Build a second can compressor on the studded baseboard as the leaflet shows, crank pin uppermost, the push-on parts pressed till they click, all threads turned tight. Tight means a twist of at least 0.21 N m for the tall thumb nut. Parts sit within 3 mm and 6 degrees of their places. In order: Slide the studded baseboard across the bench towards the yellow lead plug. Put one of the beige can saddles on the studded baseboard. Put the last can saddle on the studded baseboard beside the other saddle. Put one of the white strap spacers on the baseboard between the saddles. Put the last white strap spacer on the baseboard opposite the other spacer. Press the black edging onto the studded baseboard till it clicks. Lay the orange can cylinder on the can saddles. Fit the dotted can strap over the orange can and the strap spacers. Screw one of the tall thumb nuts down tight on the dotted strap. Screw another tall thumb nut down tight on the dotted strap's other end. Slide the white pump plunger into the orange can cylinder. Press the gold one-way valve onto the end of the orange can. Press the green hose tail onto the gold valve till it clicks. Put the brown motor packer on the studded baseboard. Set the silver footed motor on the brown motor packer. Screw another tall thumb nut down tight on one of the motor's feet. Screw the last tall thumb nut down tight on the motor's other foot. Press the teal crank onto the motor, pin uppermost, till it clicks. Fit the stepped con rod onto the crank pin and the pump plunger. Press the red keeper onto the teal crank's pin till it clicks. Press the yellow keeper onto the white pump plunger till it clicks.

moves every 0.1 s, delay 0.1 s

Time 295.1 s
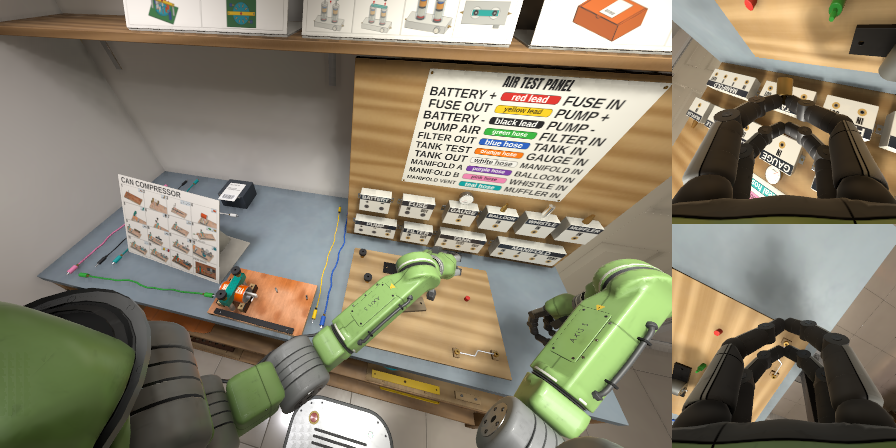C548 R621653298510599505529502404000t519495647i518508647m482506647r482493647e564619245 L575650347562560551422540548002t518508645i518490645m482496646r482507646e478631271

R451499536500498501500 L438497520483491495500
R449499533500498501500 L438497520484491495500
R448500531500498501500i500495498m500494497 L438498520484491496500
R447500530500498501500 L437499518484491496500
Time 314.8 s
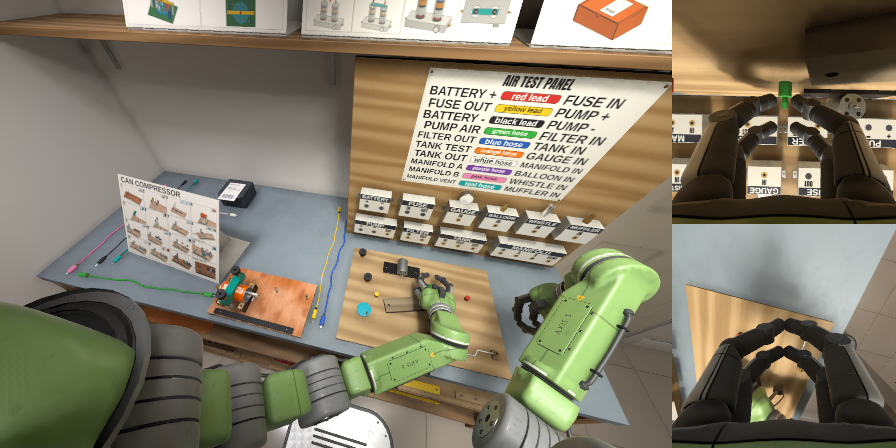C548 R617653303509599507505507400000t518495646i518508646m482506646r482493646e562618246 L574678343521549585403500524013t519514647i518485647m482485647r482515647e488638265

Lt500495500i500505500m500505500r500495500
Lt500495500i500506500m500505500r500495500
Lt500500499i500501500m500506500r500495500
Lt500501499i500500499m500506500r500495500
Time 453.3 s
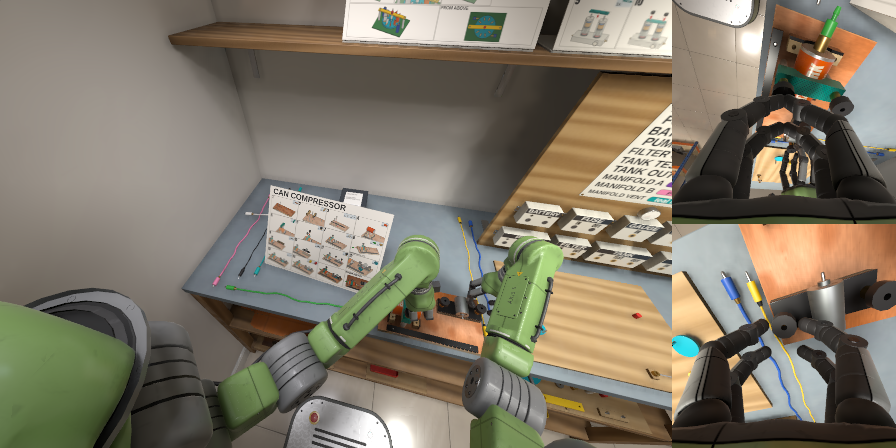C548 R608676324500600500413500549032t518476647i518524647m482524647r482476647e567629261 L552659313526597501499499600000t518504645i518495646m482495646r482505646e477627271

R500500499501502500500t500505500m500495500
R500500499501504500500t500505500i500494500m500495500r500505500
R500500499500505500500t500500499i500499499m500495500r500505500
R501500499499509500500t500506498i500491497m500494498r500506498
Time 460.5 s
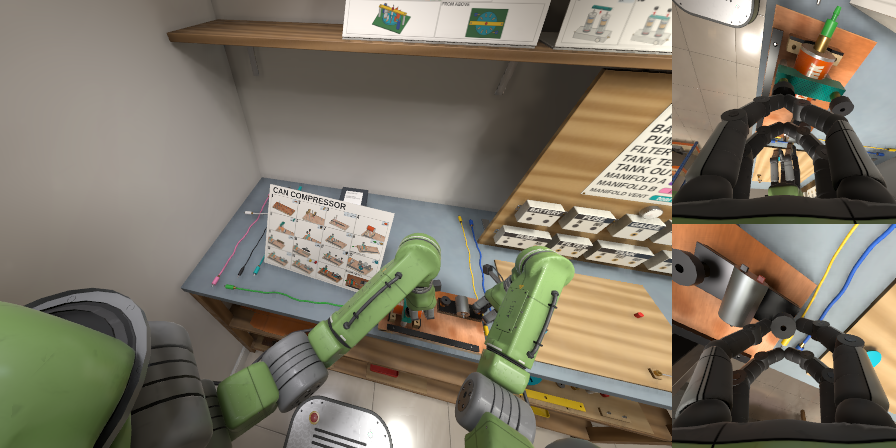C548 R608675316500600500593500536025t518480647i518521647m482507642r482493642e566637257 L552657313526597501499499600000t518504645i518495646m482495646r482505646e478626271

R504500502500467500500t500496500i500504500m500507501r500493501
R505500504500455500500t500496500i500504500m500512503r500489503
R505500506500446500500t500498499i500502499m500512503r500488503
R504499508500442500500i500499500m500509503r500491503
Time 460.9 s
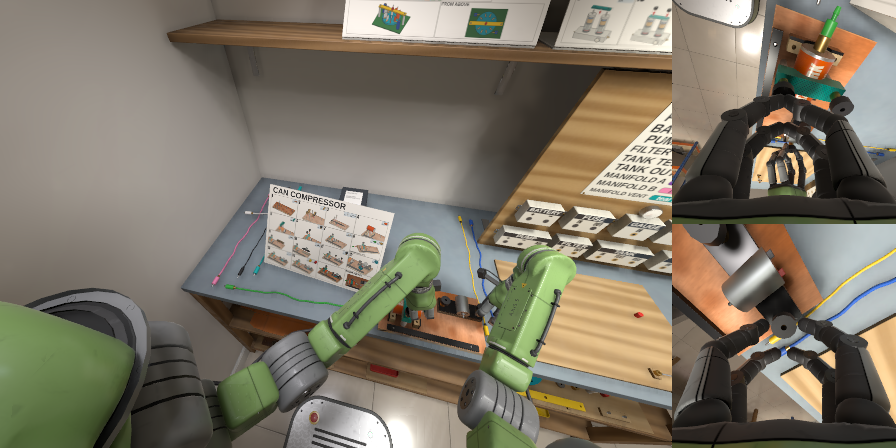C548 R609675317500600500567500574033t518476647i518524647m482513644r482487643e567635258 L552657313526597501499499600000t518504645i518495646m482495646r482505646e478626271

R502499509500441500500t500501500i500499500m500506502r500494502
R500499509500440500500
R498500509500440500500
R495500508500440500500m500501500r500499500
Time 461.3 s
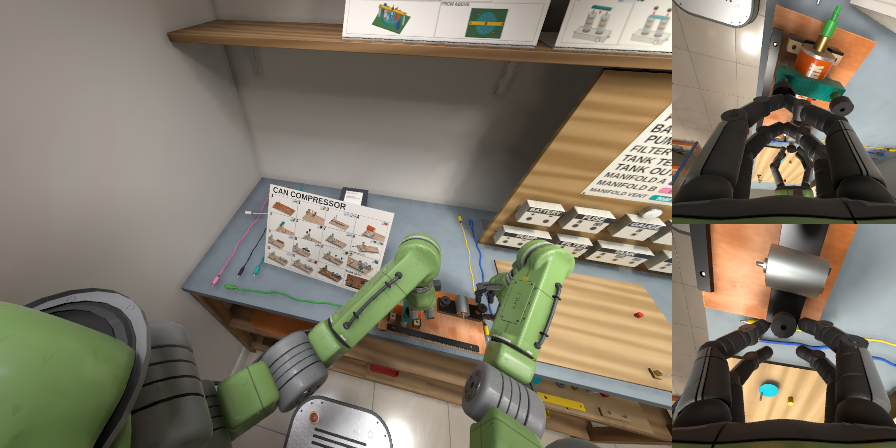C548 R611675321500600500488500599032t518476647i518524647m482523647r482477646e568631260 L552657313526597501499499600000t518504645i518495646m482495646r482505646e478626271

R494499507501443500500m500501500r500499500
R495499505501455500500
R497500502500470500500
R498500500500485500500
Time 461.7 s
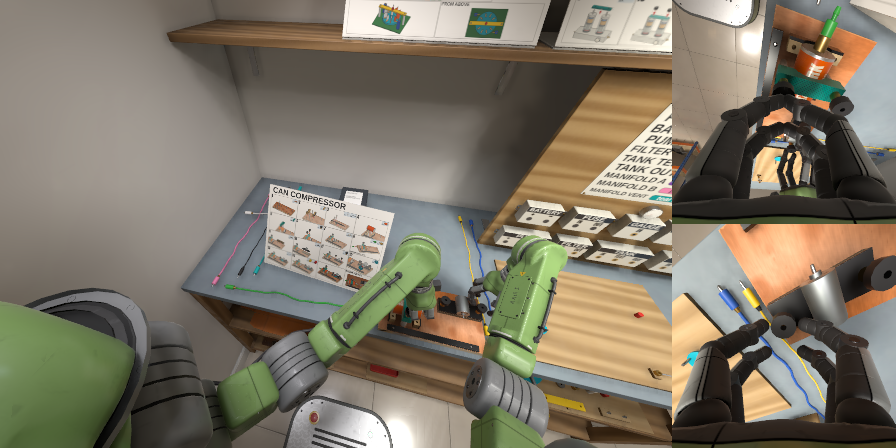C548 R609675324500600500420500561032t518476647i518524647m482524647r482476646e568628261 L552657313526597501499499600000t518504645i518495646m482495646r482505646e478626271

R499500500
hold
hold
R500499500500501500500t500503500i500497500m500497500r500502500
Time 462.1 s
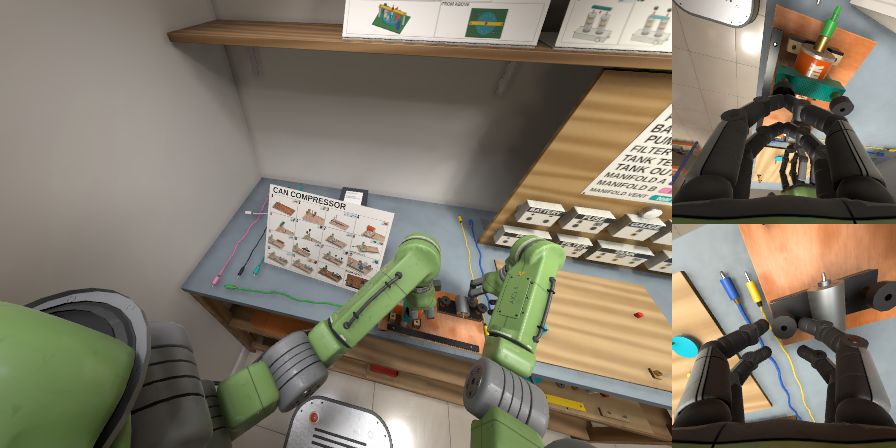C548 R608675324500600500413500549032t518476647i518524647m482524647r482476646e567628261 L552657313526597501499499600000t518504645i518495646m482495646r482505646e478626271

R500499500500502500500t500505500i500495500m500495500r500505500
R500500499500504500500t500505500i500495500m500495500
R500500499500505500500t500505500i500495500m500495500r500505500
R500500499500508500500t501500500i500499500m500495500r500505500
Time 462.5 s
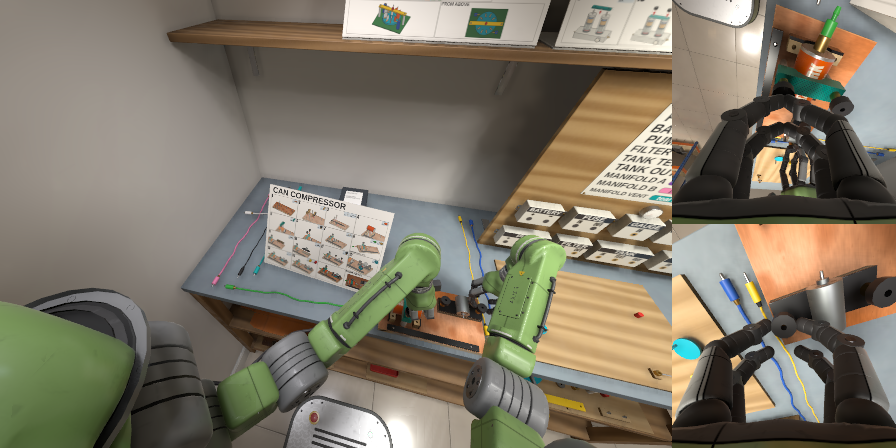C548 R609675324500600500415500553024t518480647i518520647m482519647r482480646e567628261 L552657313526597501499499600000t518504645i518495646m482495646r482505646e478626271

R501500498500513500500t500505498i500494498m500495498r500505498
R502500497500523500500t500513495i500483493m500485493r500514494
R503500496500533500500t500520491i500473488m500477488r500523489
R503500494500545500500t500521491i500471486m500478489r500522489
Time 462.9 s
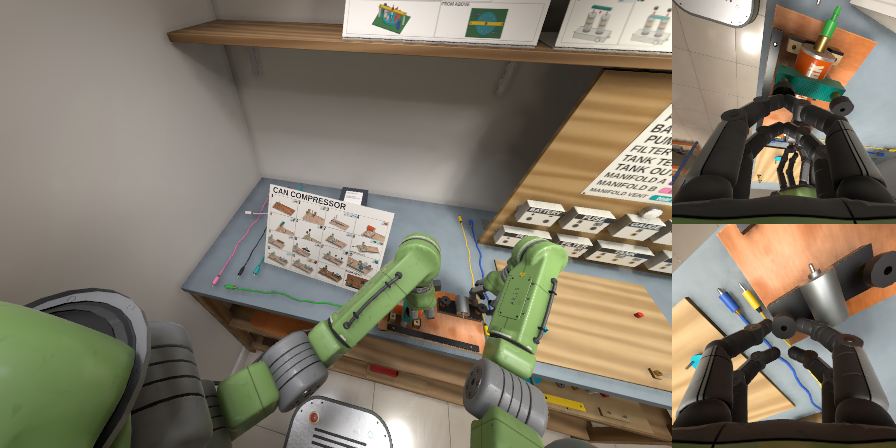C548 R609675323500600500431500573021t518482646i518519646m482508643r482491643e568629261 L552657313526597501499499600000t518504645i518495646m482495646r482505646e478626271

R503499492500554500500t500522490i500471486r500516492e500503496
R502499491500558500500m500485493e500505496 Le496503498
R500499491500559500500t501520491r500515493
R498499491500559500500i500472487m500486493r500514493
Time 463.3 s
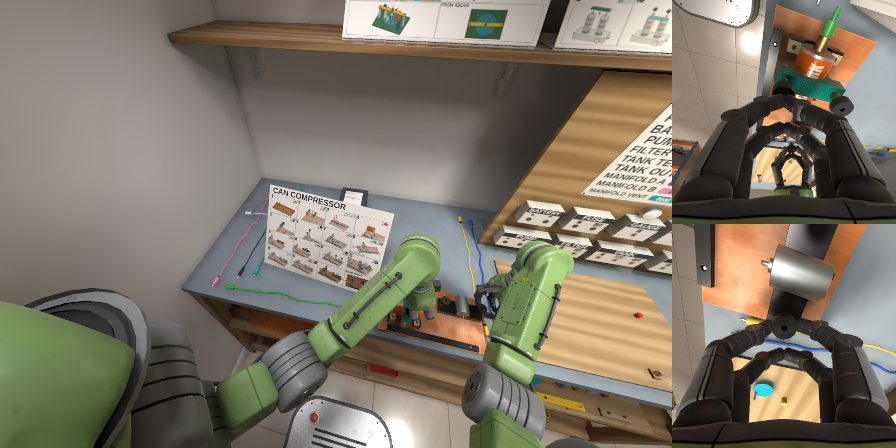C548 R610675320500600500502500600020t518483646i518519646m482505641r482494642e568631259 L552657313526597501499499600000t518504645i518495646m482495646r482505646e477626271

R497500492500559500500t501519492i500472488m500487493
R495499493500559501500i500473489m500488494r500513494
R494499494500557501500t500518492i500474489r500512494
R494500496499545500500t500517493i500475489m500489495r500511495
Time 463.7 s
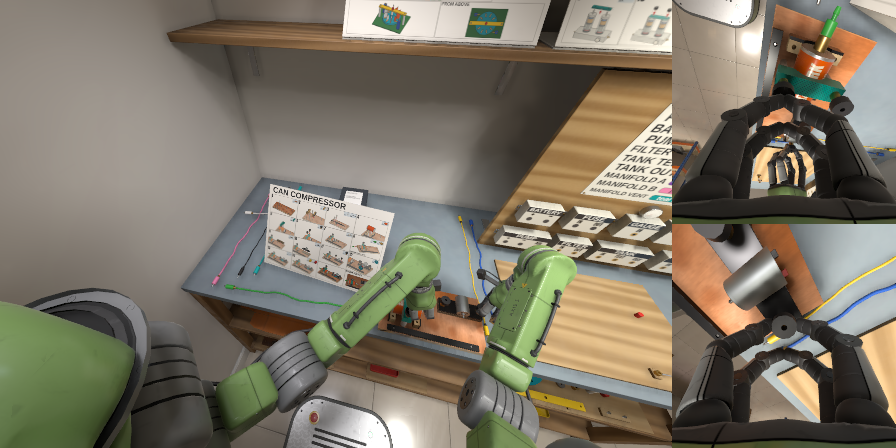C548 R609675317500600500577500564020t519483646i518518646m482505642r482494642e567636257 L552657313526597501499499600000t518504645i518495646m482495646r482505646e478626271

R496500498499531500500i500476489m500490495r500510495
R498500499500515500500t500517493i500477490
Rt500516494m500491496r500509496
Ri500478491m500492496
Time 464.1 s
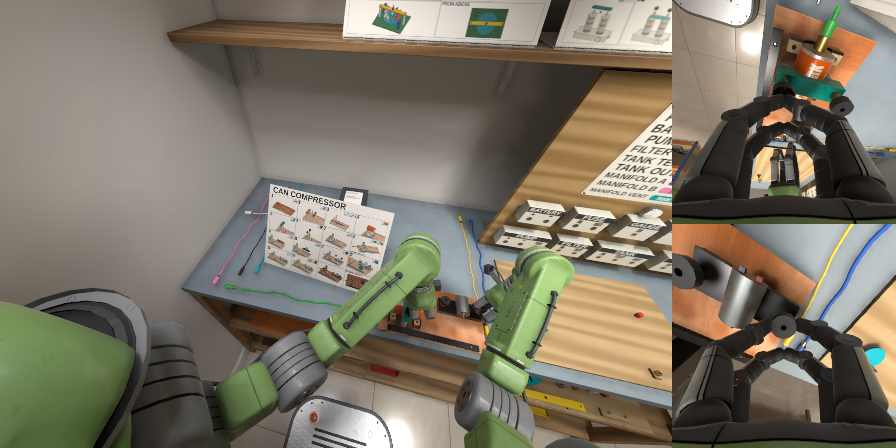C548 R608675316500600500595500530020t519482646i518518646m482505642r482494642e566638257 L552657313526597501499499600000t518504645i518495646m482495646r482505646e478626271

hold
Rt500512495i500484494m500494497r500506497
R500500500500498500500t500504498i500494498m500498499r500502499
R500500500500496500500t500499500i500501500m500501500r500499500
R501500500500492500500t500499500i500501500m500501500r500499500
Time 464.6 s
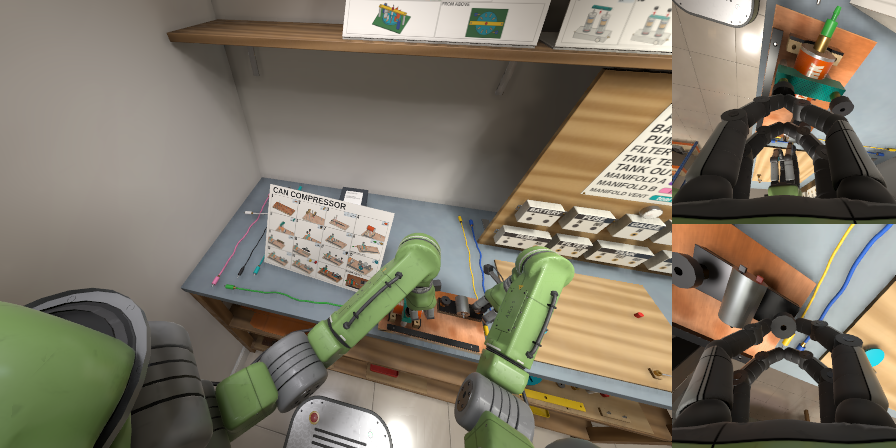C548 R608675316500600500595500532022t519481647i518519646m482506642r482493643e566638257 L552657313526597501499499600000t518504645i518495646m482495646r482505646e478626271

R502500500500486500500t500499500i500502500m500502500r500498500
R503500501500477500500t500498500i500502500m500502500r500498500
R504500502500468500500t500495500i500505500m500508501r500492501
R505500505500456500500t500495500m500512503r500489503
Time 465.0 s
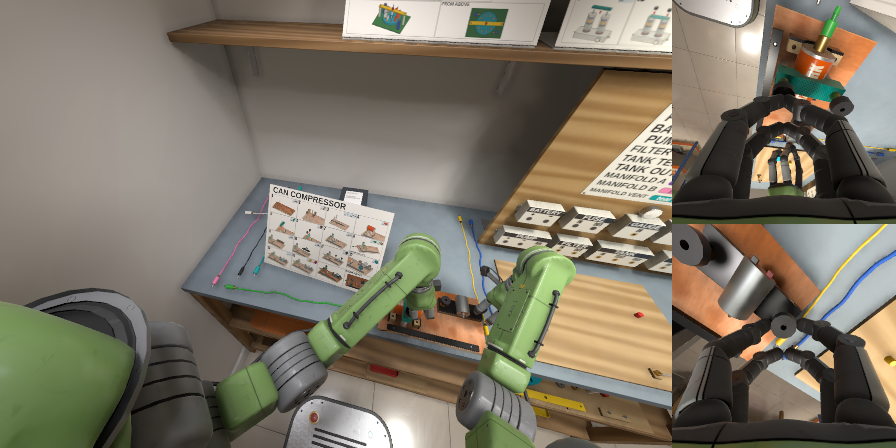C548 R609675317500600500583500555027t519479647i518522647m482508642r482491643e566637257 L552657313526597501499499600000t518504645i518495646m482495646r482505646e477626271

R505499507500446500500t500498500m500512503r500489503e503489505
R503499508500441500500i500499500m500509503r500492502
R502499508500440500500i500499500m500506502r500495501
R500501508500440500500r500497501
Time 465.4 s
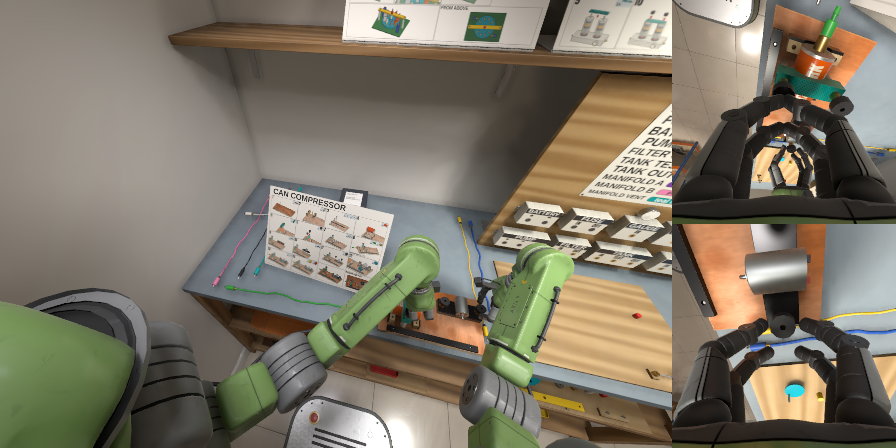C548 R610677320500600500520500598033t519475647i518524647m482521646r482479646e568634259 L552659313526597501499499600000t518504645i518495646m482495646r482505646e477626271

R498499509501440500500
R496499508500441500500r500499500
R495500507500443500500r500499500
R495500505500455500500
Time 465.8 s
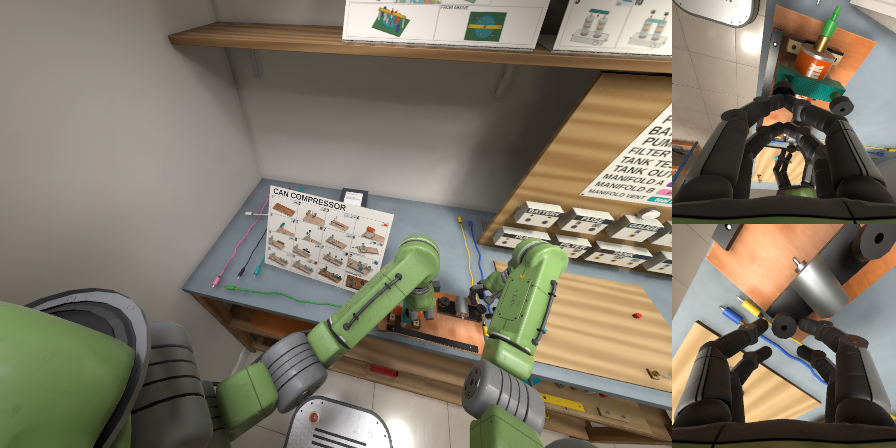C548 R610676323500600499438500579033t519475647i518524647m482523647r482477646e568631261 L552659313526597501499499600000t518504645i518495646m482495646r482505646e477626271

R496500503500470500500
R497499501501485500500
R499500500501495500500
Re500495500
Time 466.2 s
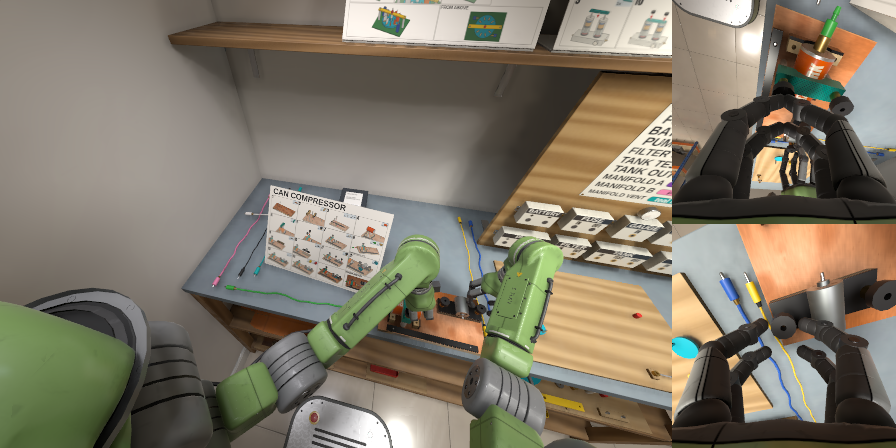C548 R608676324500600500413500550033t519475647i518524647m482523647r482476646e567629261 L552659313526597501499499600000t518504645i518495646m482495646r482505646e477626271

hold
hold
R499500500500501500500t500504500i500497500m500497500r500503500
R499500500500502500500t500506500i500495500m500495500r500505500
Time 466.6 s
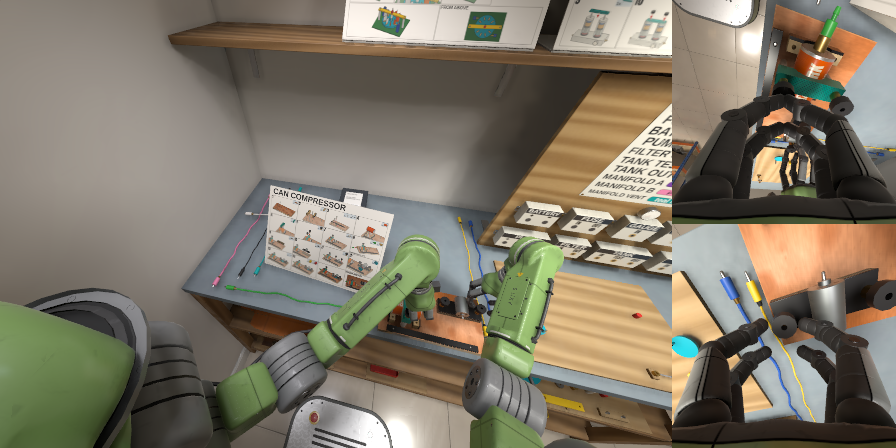C548 R609676324500600500413500550032t519476647i518524647m482523647r482476647e567629261 L552659313526597501499499600000t518504645i518495646m482495646r482505646e477626271

R500499499500503500500t500506500i500495500m500495500
R500499499500505500500t500506500i500495500m500495500r500505500
R501500499500509500500t500500499i500499500m500496500r500505500
R501500499500514500500t500508497i500489496m500490496r500509497
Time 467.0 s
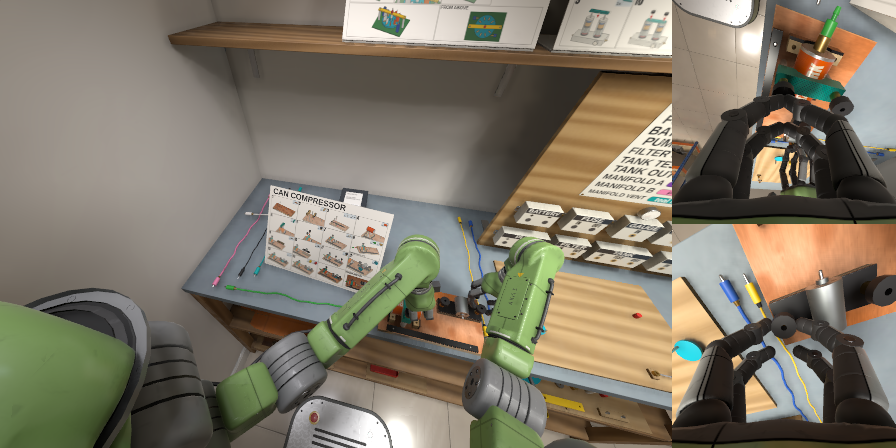C548 R609676324500600500416500555023t519481648i518520647m482518647r482482647e567629261 L552659313526597501499499600000t518504645i518495646m482495646r482505646e477626271

R502500497500523500500t500516493i500479491m500481491r500518492
R503500496500532500500t500522490i500471486m500475487r500524487
R503499494500544500500m500482490r500518490
R503499492500554500500t500521491i500471487m500485493
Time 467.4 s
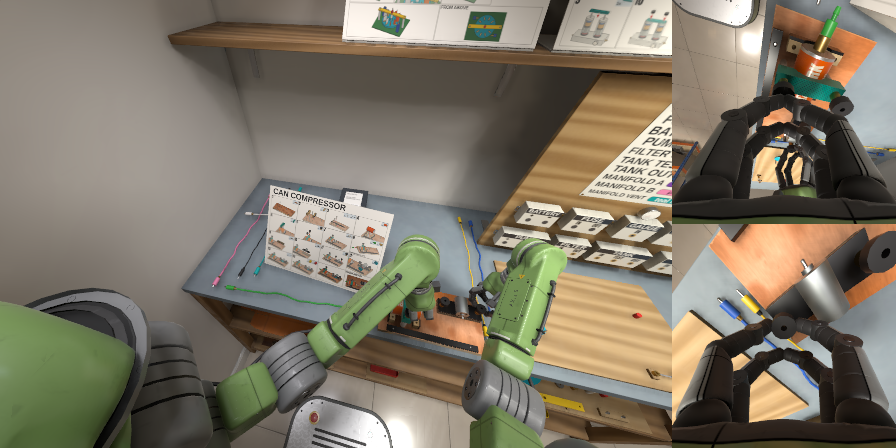C548 R610677323500600500443500582020t519482646i518518646m482505641r482494642e568630261 L552659313526597501499499600000t518504645i518495646m482495646r482505646e477626271

R502499491500558500500r500515493
R500499491499559500500m500486493
R498499492499559500500
R496499492500559500500t500519492i500472487m500488493r500514493
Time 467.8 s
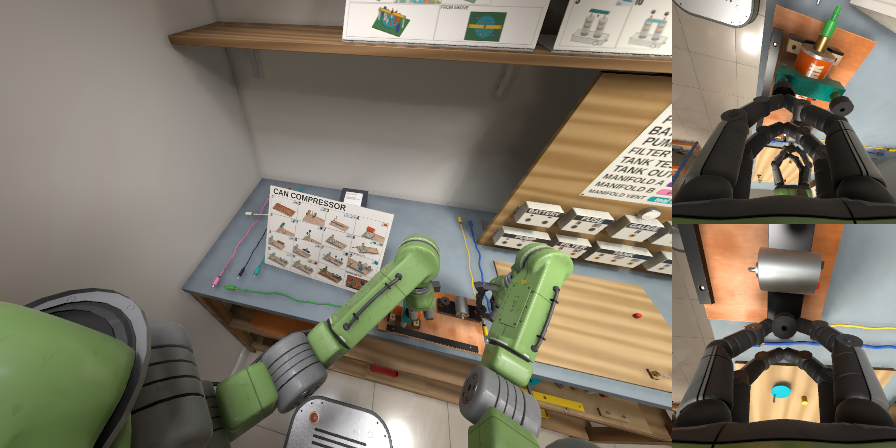C548 R610677319500600500524500597020t518483646i518519646m482504642r482494642e568634259 L552659313526597501499499600000t518504645i518495646m482495646r482505646e477626271

R495499493500559500500t500519492i500474488m500489494r500512493
R494499494500557500500t500518493i500475489m500490495r500511494e496506496
R494499496500545500500i500476490r500511495e497504497
R496500498500530500500t500517493i500477490m500491495r500510495e498502498
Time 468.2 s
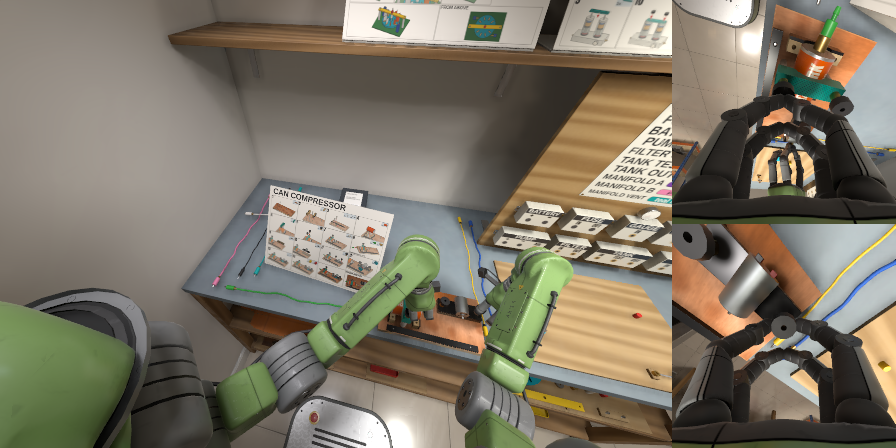C548 R608676317500600500588500548020t518482647i518518646m482505642r482494642e566638257 L552659313526597501499499600000t518504645i518495646m482495646r482505646e477626271

R498500499500515500500m500491496r500509496
Rt500516493i500478491m500492496
R500499499500501500500t500516494m500493497
Ri500479492r500508497
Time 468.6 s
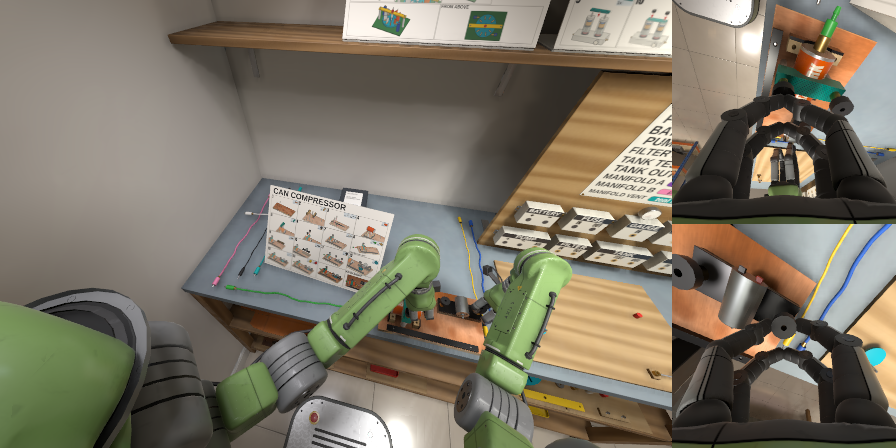C548 R607676316500600500595500530020t518482647i518518646m482505642r482493642e566638257 L552658313526597501499499600000t518504645i518495646m482495646r482505646e477626271

R500500500t500515494
Ri500480492m500493497r500507497
Rm500494497
Rt500511496i500485495m500496498r500505498
R500499500500498500500t500504499i500495499m500498500r500502500
R501500500500495500500t500499500i500501500m500501500r500499500
R501500500500492500500t500499500r500499500
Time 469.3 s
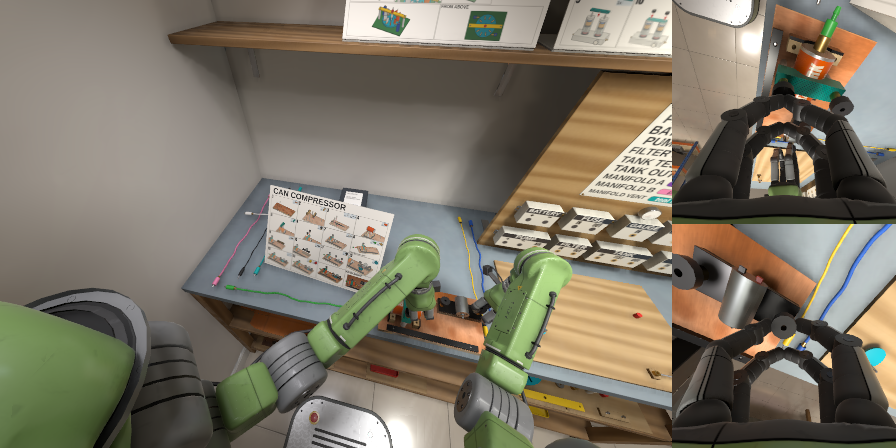C548 R608676316500600500595500531021t518482647i518519647m482506643r482493643e566638257 L552658313526597501499499600000t518504645i518495646m482495646r482505646e477626271

R502500500500487500500t500498500i500502500m500502500r500498500
R503500501500477500500t500498500i500502500m500502500r500498500
R504500503500467500500t500495500i500505500m500508501r500492501
R505500505500456500500m500512503r500489502
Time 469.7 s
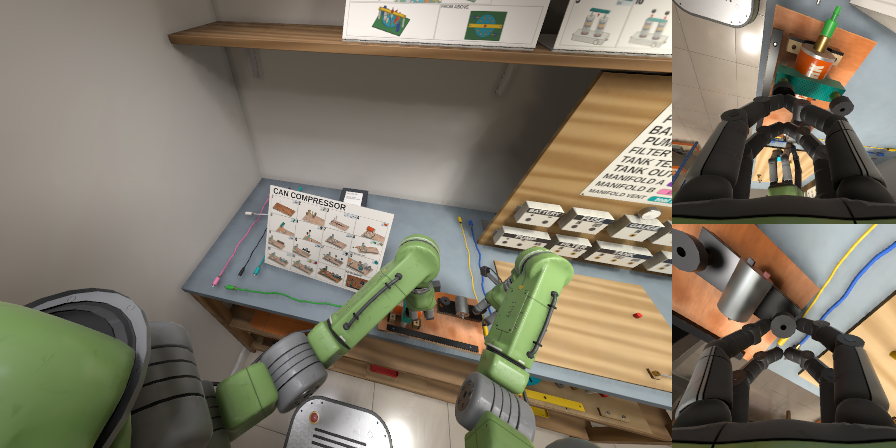C548 R608676317500600500587500550026t518479647i518521647m482508643r482491643e566637257 L552658313526597501499499600000t518504645i518495646m482495646r482505646e477626271

R504500506500447500500t500498499i500502500m500512503r500489502
R503499507500441500500m500509502r500492502
R502499508500440500500m500506501r500495501
R500500509500440500500t500501500r500497501
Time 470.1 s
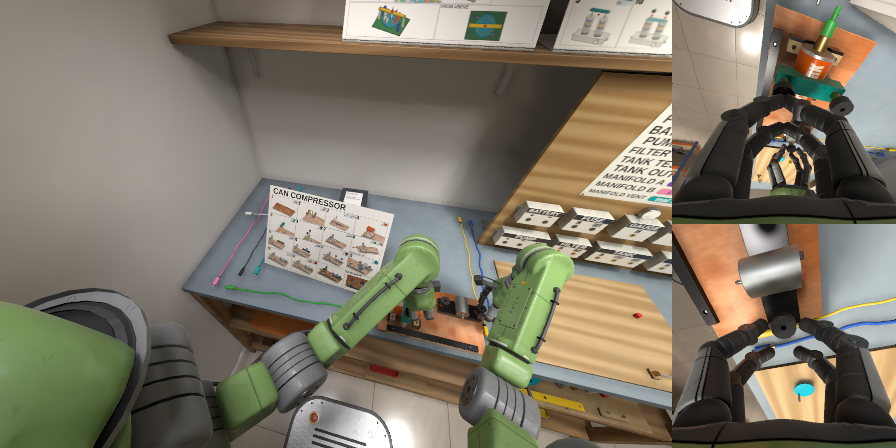C548 R610676319500600500531500595033t518475647i518524647m482520646r482479646e567634259 L552658313526597501499499600000t518504645i518495646m482495646r482505646e477626271

R498500509500440500500
R496500508500441500500
R495499507500443500500r500499500
R495500505500454500500e498491501 Le497506498
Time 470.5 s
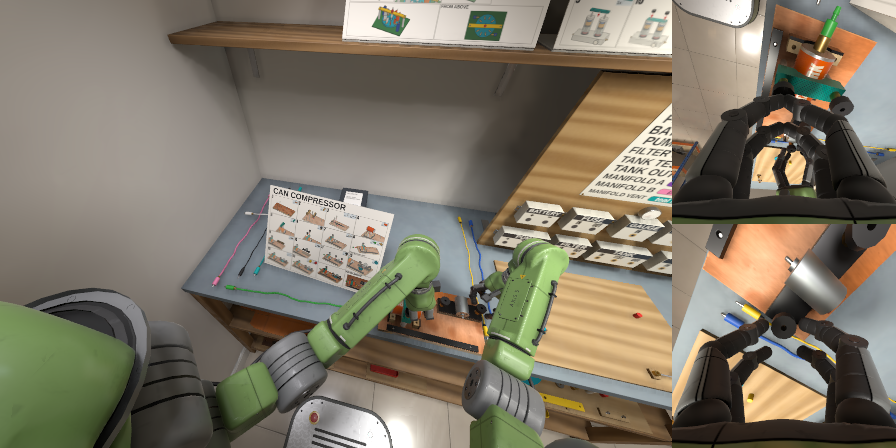C548 R610676323500600499447501585032t518476647i518524647m482523646r482477646e568631261 L552658313526597501499499600000t518504645i518495646m482495646r482505646e477626271

R497500503500470500500
R498499501501485500500
hold
R499500500500499500500
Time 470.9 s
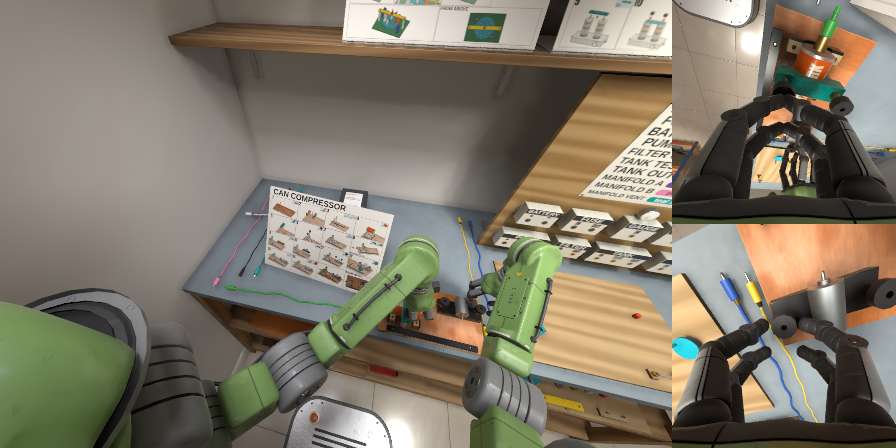C548 R609677324500600500413500550032t518476647i518524647m482523646r482476646e567629261 L552659313526597501499499600000t518504645i518495646m482495646r482505646e477627271

hold
hold
R500499500500502500500t500503500i500497500m500498501r500502500
R500499499500503500500t500505500i500494500m500496501r500505500
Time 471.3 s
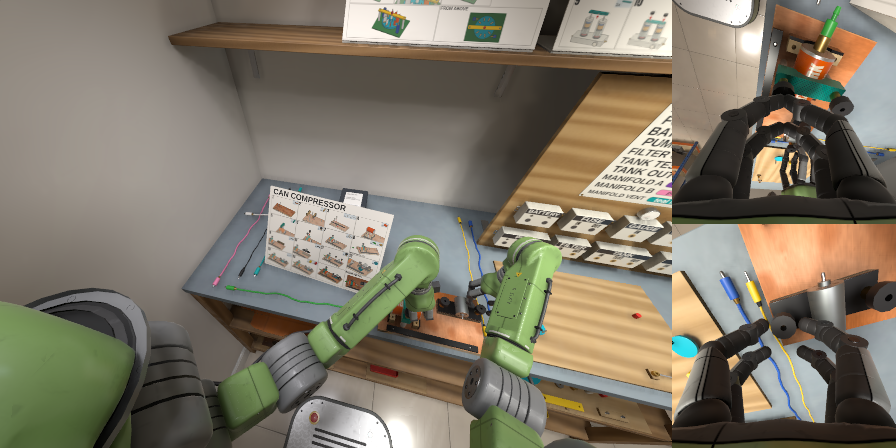C548 R608677324500600500413500549032t518476647i518524647m482523646r482476646e567629261 L552659313526597501499499600000t518504645i518495646m482495646r482505646e477627271

R500500499500503500500t500505500
R501500499500505500500t500505500i500494500m500494500r500505500
R501500499500509500500t500499500i500499500m500495500r500505500
R501500499500514500500t500504499i500494498m500495498r500504499
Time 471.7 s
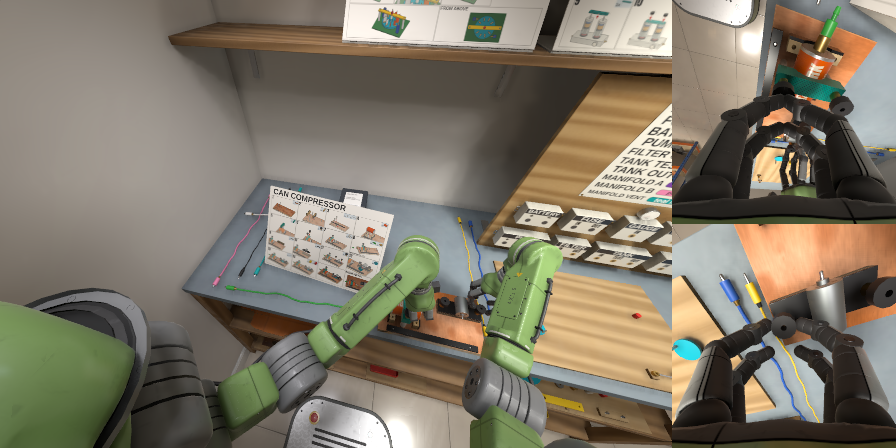C548 R609677324500600500416500553024t518481647i518520647m482519647r482481646e567629261 L552659313526597501499499600000t518504645i518495646m482495646r482505646e477627271

R502500498500522500500t500512496i500482493m500485494r500514495
R503500496500532500500t500520492i500473488m500476488r500523489
R504500494500544500500t500522490i500470486m500477488r500523488
R503499492500554500500i500470486m500484492r500516492
